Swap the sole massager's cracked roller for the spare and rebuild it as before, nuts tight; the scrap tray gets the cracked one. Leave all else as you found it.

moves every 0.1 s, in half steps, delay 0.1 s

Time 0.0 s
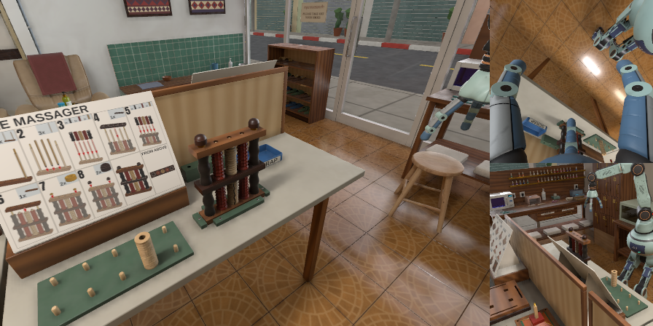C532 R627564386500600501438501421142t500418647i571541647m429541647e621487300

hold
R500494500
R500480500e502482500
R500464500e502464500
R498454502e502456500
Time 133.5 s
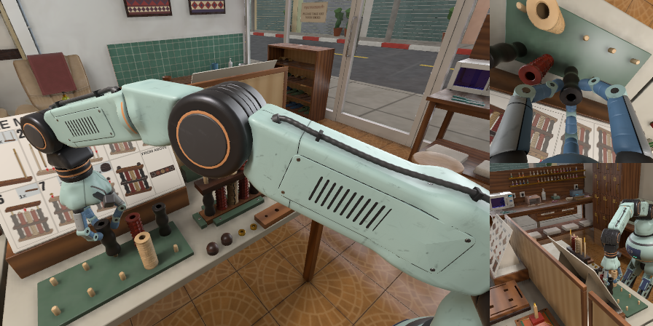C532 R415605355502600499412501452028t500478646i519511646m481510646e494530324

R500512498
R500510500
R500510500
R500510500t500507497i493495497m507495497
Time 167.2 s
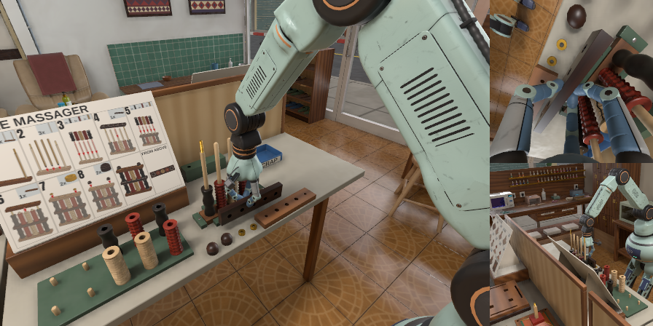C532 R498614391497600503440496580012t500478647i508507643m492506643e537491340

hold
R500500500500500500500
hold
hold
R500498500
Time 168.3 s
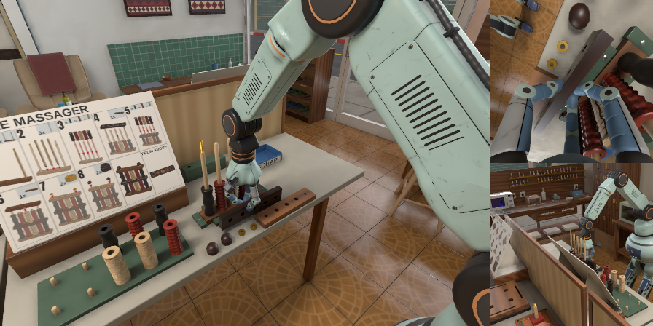C532 R497618391501600499438502579012t500478647i508507643m492506643e534495343

R500508500t500506498i501497500m500497500
R500504500t500499500i501500500m499500500
Rt500496500i503501500m497501500
Rt500495499i505502500m495502500
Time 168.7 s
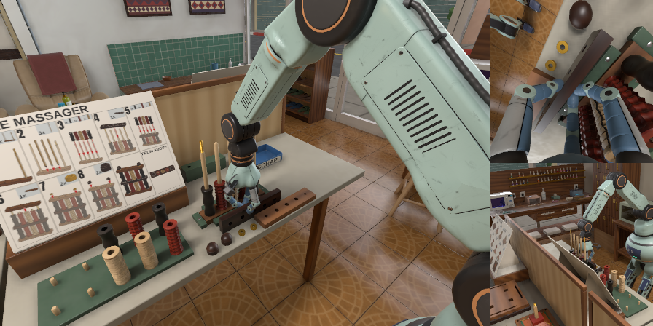C532 R497620391501600498438502578014t500477647i508508643m493507643e534496344

Rt500493499i513506502m486506502
Rt500496500i513505503m486506503
Rt500500501
Ri505502502
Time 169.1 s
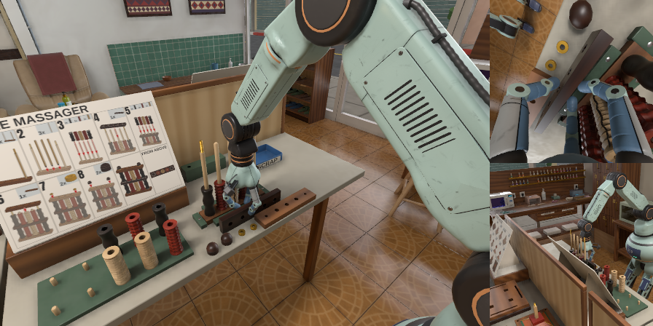C532 R497620391501600498438502578036t500470646i520513645m480513645e534496344

Rt500502500
hold
Rm499500501
Ri501500500
R500496500
R500480500
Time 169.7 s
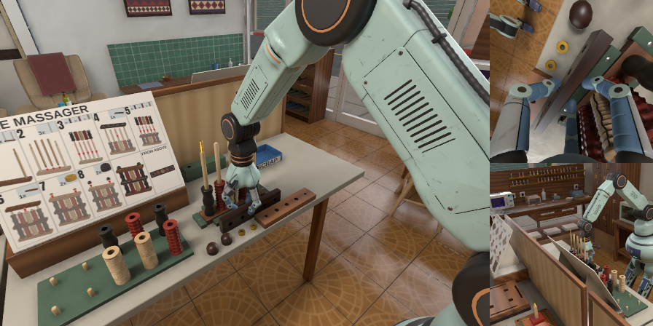C532 R497620391501600498438502578039t500473647i523514646m476514647e534496344

R500460500500498500500t500494500i505503500m495503500
R502430498503486506500t500488500i511506500m489506500
R504408497506474511500t500489500
R505392495508464513500
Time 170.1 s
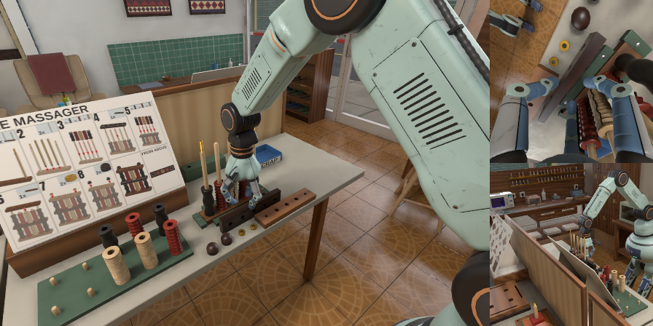C532 R497611391500600499435500576050t500467647i528516647m472517647e537491340

R507386493510460513500
R506384497512458512500
R499384504512458514500
R489388518514458512500
